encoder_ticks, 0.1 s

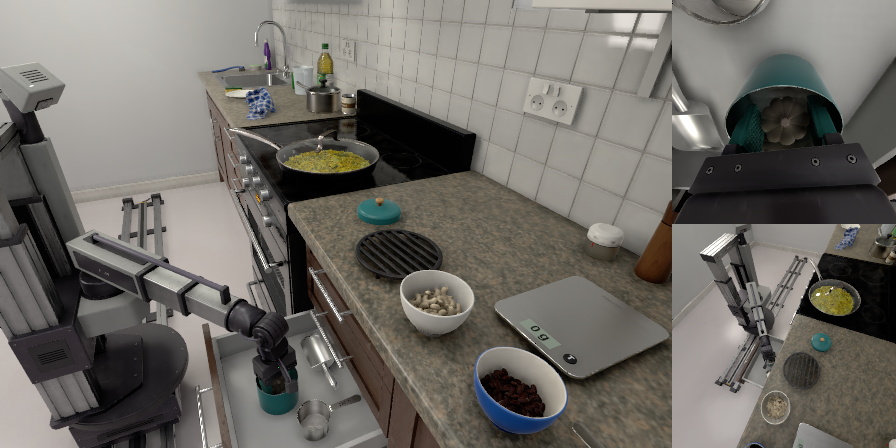R joints 52 121 121 0 -88 -160, 444 -514 57, 1 -2 -100, -95 -30 0, 54. Torso joints 243. Base. Camera 313 -1168 905, 35 79 -50, 91 -41 0
2645,121,121,2044,1041,225,54,243,0,0,2048

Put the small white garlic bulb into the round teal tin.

2644,124,124,2045,1023,226,44,242,0,0,2048
